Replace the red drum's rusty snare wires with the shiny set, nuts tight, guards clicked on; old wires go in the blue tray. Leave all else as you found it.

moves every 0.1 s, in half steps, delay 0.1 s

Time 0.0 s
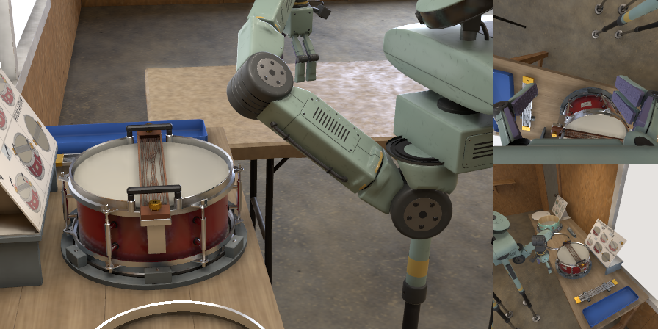C524 R522636675500600500540500408120e504618597

hold
R500494500
R500480500e500482500
R500466500e499466498
R500462500e497460499
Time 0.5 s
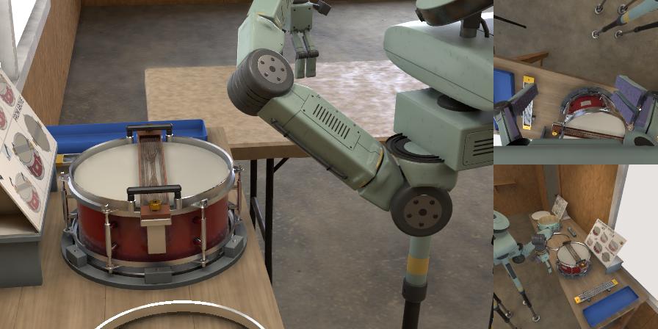C524 R522632675500600500539500408120e504614598

R500470500e497468499
R500484500e499482498
hold
hold
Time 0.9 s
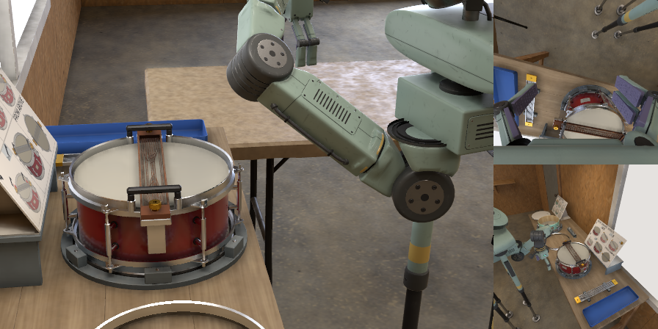C524 R522628675500600500540500408120e504609597

hold
hold
hold
B500496499
B501491498
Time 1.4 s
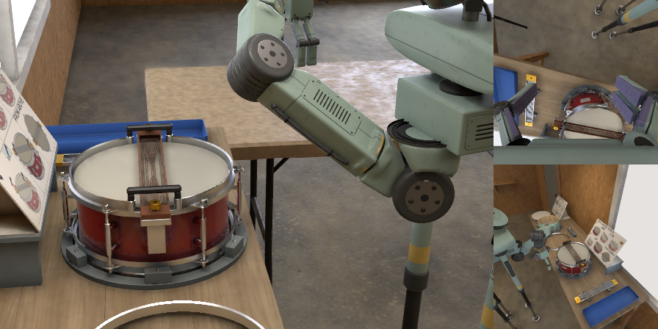C524 R522627676500600500539500408120e503609598

B501486496
B501482495
B501477494
B502473493
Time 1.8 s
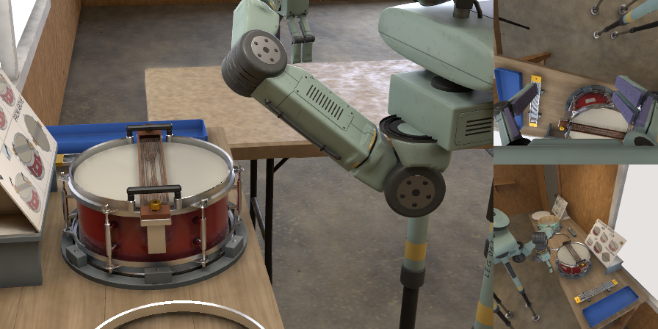C524 R519627684500600500538500408120e500609607

B502470491
B502466490
B502463490
B503461490
